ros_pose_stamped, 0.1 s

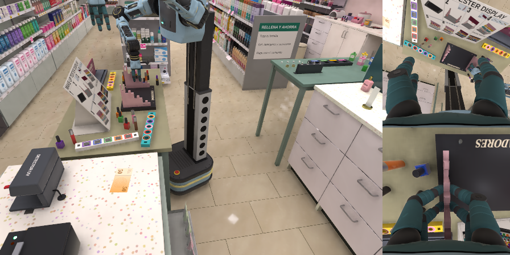R 286 -147 982, 1 2 -100, 37 93 2, 3, tips 19 -9 130, 19 10 131, -19 10 131, -19 -9 130. L 502 88 1382, 0 0 -100, 0 -100 0, 112, tips 19 66 131, 19 -66 131, -19 -66 131, -19 66 131. Base. Camera 737 1251 1610, -44 -69 -58, -85 52 3
right_pose: {position: {x: 0.2863, y: -0.1475, z: 0.9820}, orientation: {x: 0.187, y: 0.982, z: 0.012, w: 0.003}}
right_gripper: {position: 0.0027}
right_thumb: {thumb_x: 0.0187, thumb_y: -0.0088, thumb_z: 0.1298}
right_index: {index_x: 0.0186, index_y: 0.0101, index_z: 0.1307}
right_middle: {middle_x: -0.0186, middle_y: 0.0100, middle_z: 0.1305}
right_ring: {ring_x: -0.0186, ring_y: -0.0091, ring_z: 0.1301}
left_pose: {position: {x: 0.5020, y: 0.0879, z: 1.3820}, orientation: {x: -1.000, y: 0.000, z: 0.001, w: 0.000}}
left_gripper: {position: 0.1117}
left_thumb: {thumb_x: 0.0186, thumb_y: 0.0661, thumb_z: 0.1310}
left_index: {index_x: 0.0186, index_y: -0.0661, index_z: 0.1310}
left_middle: {middle_x: -0.0186, middle_y: -0.0661, middle_z: 0.1310}
left_ring: {ring_x: -0.0186, ring_y: 0.0661, ring_z: 0.1310}
base: {forward: 0.0000, left: 0.0000, turn_left: 0.000}

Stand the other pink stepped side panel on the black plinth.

right_pose: {position: {x: 0.2859, y: -0.1480, z: 0.9721}, orientation: {x: 0.188, y: 0.982, z: 0.011, w: 0.003}}
right_gripper: {position: 0.0000}
right_thumb: {thumb_x: 0.0186, thumb_y: 0.0208, thumb_z: 0.1104}
right_index: {index_x: 0.0186, index_y: -0.0328, index_z: 0.0947}
right_middle: {middle_x: -0.0186, middle_y: -0.0320, middle_z: 0.0959}
right_ring: {ring_x: -0.0186, ring_y: 0.0300, ring_z: 0.0981}
left_pose: {position: {x: 0.5022, y: 0.0876, z: 1.3819}, orientation: {x: -1.000, y: 0.000, z: 0.000, w: 0.000}}
base: {forward: 0.0000, left: 0.0001, turn_left: 0.000}
